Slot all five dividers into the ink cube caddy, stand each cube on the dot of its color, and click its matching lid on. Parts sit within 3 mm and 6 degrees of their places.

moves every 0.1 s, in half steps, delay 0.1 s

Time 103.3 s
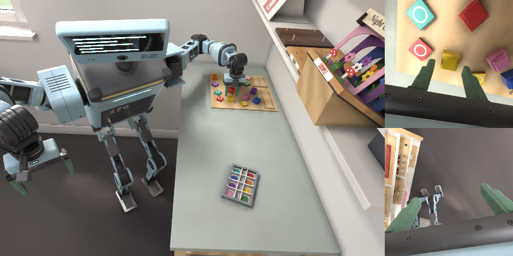C544 R406649344500600499417500444110e341600386 L565703529501600500600499503050e517655588

hold
hold
hold
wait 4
L500512500500498500500
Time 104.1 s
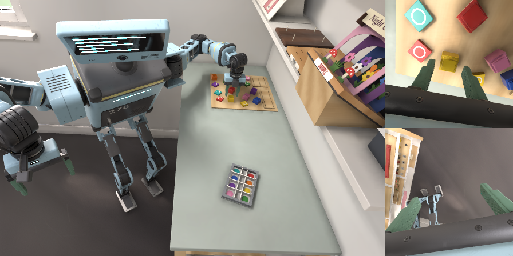C544 R406649344500600499417500444110e341599386 L565703529501600500600499502050e517655588

L500522500
L500524500500498500500
L500520500e498508501
L501512502
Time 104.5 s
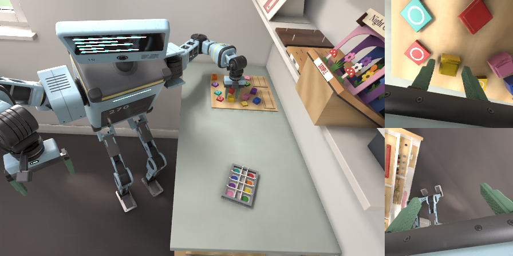C544 R406649344500600499417500444110e341599386 L565708529500600500600500503050e516655588

hold
hold
L499500498500500500460
L499500498500500500460
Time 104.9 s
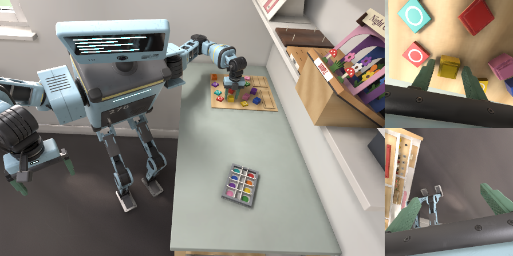C544 R406649344500600499417500444110e341600386 L565709529501600500600499503048e516656588

L500500500500500500460
hold
L500494500
L500466500
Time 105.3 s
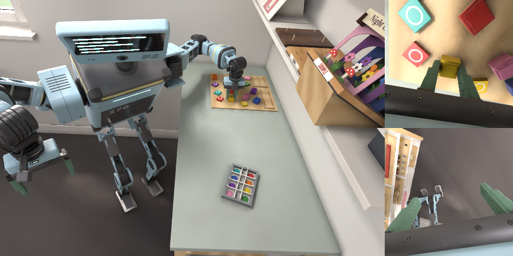C544 R406649344500600499417500444110e341600386 L565709529501600500600499504033e516656588

L499440492
L499444455500504500500e543496478
L499462414501508502500e575496461
L503478391500508500500e591488443
